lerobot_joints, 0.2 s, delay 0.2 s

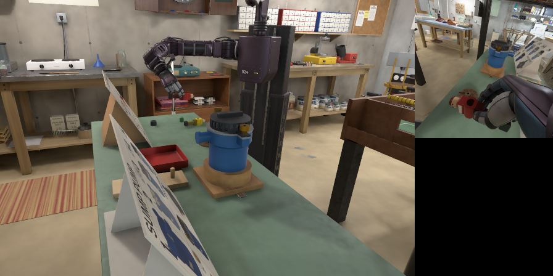R joints 92 56 -97 86 134 -62 -26, 485 -162 989, -40 30 -87, 60 80 0, 13, tips 13 27 104, 20 52 105, 6 52 105, -8 34 49, -18 33 44. Torso joints 650. Base. Camera 1389 566 1245, -78 -50 -37, -55 84 3
{"j1.pos": 92.0, "j2.pos": 55.9, "j3.pos": -97.5, "j4.pos": 86.2, "j5.pos": 134.4, "j6.pos": -62.5, "j7.pos": -26.0, "grip.pos": 16, "thumb_x.pos": 12.6, "thumb_y.pos": 26.6, "thumb_z.pos": 104.4, "index_x.pos": 19.7, "index_y.pos": 51.6, "index_z.pos": 105.2, "middle_x.pos": 5.9, "middle_y.pos": 51.9, "middle_z.pos": 105.0, "ring_x.pos": -8.0, "ring_y.pos": 33.5, "ring_z.pos": 49.0, "little_x.pos": -17.7, "little_y.pos": 33.4, "little_z.pos": 43.9, "t1.pos": 649.7, "forward.pos": 0.0, "left.pos": 0.0, "turn_left.pos": 0.0}

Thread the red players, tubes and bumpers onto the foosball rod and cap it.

{"j1.pos": 99.9, "j2.pos": 60.7, "j3.pos": -97.1, "j4.pos": 89.2, "j5.pos": 129.2, "j6.pos": -59.0, "j7.pos": -7.5, "grip.pos": 0, "thumb_x.pos": 15.6, "thumb_y.pos": 48.6, "thumb_z.pos": 96.4, "index_x.pos": 17.9, "index_y.pos": 39.7, "index_z.pos": 101.0, "middle_x.pos": 4.4, "middle_y.pos": 41.7, "middle_z.pos": 100.4, "ring_x.pos": -8.0, "ring_y.pos": 34.5, "ring_z.pos": 48.0, "little_x.pos": -17.5, "little_y.pos": 33.7, "little_z.pos": 43.5, "t1.pos": 649.7, "forward.pos": 0.0, "left.pos": 0.1, "turn_left.pos": 0.0}
